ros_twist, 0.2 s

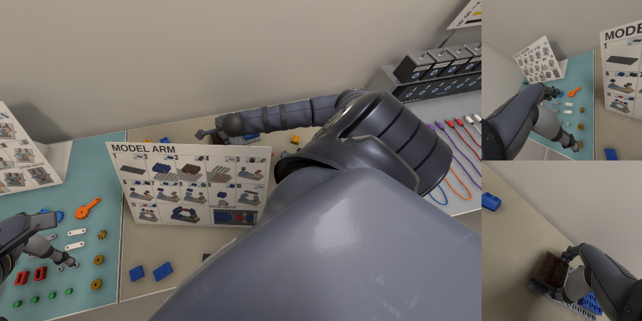R 458 -331 32, 1 0 -100, 89 -46 1, 58, tips 15 12 125, 23 85 125, 7 85 125, -10 42 56, -22 42 51. L 404 177 249, 0 0 -100, -100 0 0, 96, tips 15 12 123, 21 -106 124, 4 -106 125, -13 -107 122, -28 -104 102. Base. Head -46 62. Camera 95 -47 687, 33 -34 -88, -72 -69 0

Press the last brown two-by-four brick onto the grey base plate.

right_twist: {linear: {x: 0.002, y: -0.006, z: -0.010}, angular: {x: 0.00, y: 0.00, z: 0.00}}
right_gripper: {position: 0.043}
right_thumb: {thumb_x: 0.000, thumb_y: 0.000, thumb_z: 0.000}
right_index: {index_x: 0.000, index_y: 0.000, index_z: 0.000}
right_middle: {middle_x: 0.000, middle_y: 0.000, middle_z: 0.000}
right_ring: {ring_x: 0.000, ring_y: 0.000, ring_z: 0.000}
right_little: {little_x: 0.000, little_y: 0.000, little_z: 0.000}
left_twist: {linear: {x: 0.000, y: 0.000, z: 0.000}, angular: {x: 0.00, y: 0.00, z: 0.00}}
left_gripper: {position: 0.096}
left_thumb: {thumb_x: 0.000, thumb_y: 0.000, thumb_z: 0.000}
left_index: {index_x: 0.000, index_y: 0.000, index_z: 0.000}
left_middle: {middle_x: 0.000, middle_y: 0.000, middle_z: 0.000}
left_ring: {ring_x: 0.000, ring_y: 0.000, ring_z: 0.000}
left_little: {little_x: 0.000, little_y: 0.000, little_z: 0.000}
cmd_vel: {linear: {x: 0.000, y: 0.000}, angular: {z: 0.00}}
head: {pan: 0.00, tilt: 0.00}
